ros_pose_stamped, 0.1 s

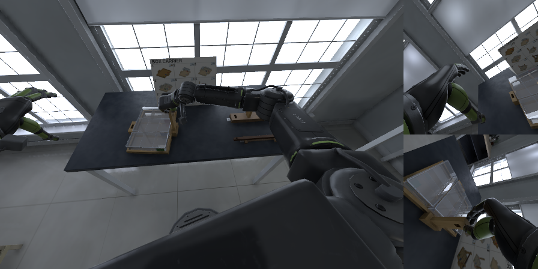R 628 -42 177, 49 -14 -86, 34 94 4, 7, tips 18 34 124, 23 56 125, 7 55 125, -10 43 56, -22 42 51. L 522 310 356, 56 -12 -82, -80 17 -57, 96, tips 15 20 118, 21 -114 120, 4 -114 121, -13 -115 117, -28 -112 97. Base. Camera 94 -22 660, 56 -20 -81, -34 -94 0
right_pose: {position: {x: 0.6280, y: -0.0423, z: 0.1770}, orientation: {x: 0.170, y: 0.949, z: -0.025, w: 0.265}}
right_gripper: {position: 0.0070}
right_thumb: {thumb_x: 0.0179, thumb_y: 0.0336, thumb_z: 0.1244}
right_index: {index_x: 0.0232, index_y: 0.0563, index_z: 0.1252}
right_middle: {middle_x: 0.0067, middle_y: 0.0548, middle_z: 0.1245}
right_ring: {ring_x: -0.0102, ring_y: 0.0428, ring_z: 0.0562}
right_little: {little_x: -0.0218, little_y: 0.0416, little_z: 0.0513}
left_pose: {position: {x: 0.5225, y: 0.3103, z: 0.3560}, orientation: {x: -0.600, y: 0.742, z: -0.234, w: 0.186}}
left_gripper: {position: 0.0960}
left_thumb: {thumb_x: 0.0153, thumb_y: 0.0198, thumb_z: 0.1185}
left_index: {index_x: 0.0213, index_y: -0.1135, index_z: 0.1196}
left_middle: {middle_x: 0.0040, middle_y: -0.1143, middle_z: 0.1207}
left_ring: {ring_x: -0.0129, ring_y: -0.1146, ring_z: 0.1167}
left_little: {little_x: -0.0282, little_y: -0.1119, little_z: 0.0969}
base: {forward: 0.0000, left: 0.0000, turn_left: 0.000}

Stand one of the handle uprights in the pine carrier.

right_pose: {position: {x: 0.6263, y: -0.0433, z: 0.1773}, orientation: {x: 0.171, y: 0.949, z: -0.026, w: 0.263}}
right_gripper: {position: 0.0000}
right_thumb: {thumb_x: 0.0199, thumb_y: 0.0726, thumb_z: 0.1054}
right_index: {index_x: 0.0199, index_y: 0.0384, index_z: 0.1170}
right_middle: {middle_x: 0.0047, middle_y: 0.0358, middle_z: 0.1145}
right_ring: {ring_x: -0.0106, ring_y: 0.0423, ring_z: 0.0557}
right_little: {little_x: -0.0212, little_y: 0.0407, little_z: 0.0521}
left_pose: {position: {x: 0.5213, y: 0.3102, z: 0.3567}, orientation: {x: -0.600, y: 0.742, z: -0.234, w: 0.187}}
left_thumb: {thumb_x: 0.0149, thumb_y: 0.0202, thumb_z: 0.1190}
left_index: {index_x: 0.0214, index_y: -0.1138, index_z: 0.1192}
left_middle: {middle_x: 0.0041, middle_y: -0.1142, middle_z: 0.1208}
left_little: {little_x: -0.0282, little_y: -0.1127, little_z: 0.0964}
base: {forward: -0.0001, left: -0.0001, turn_left: -0.001}
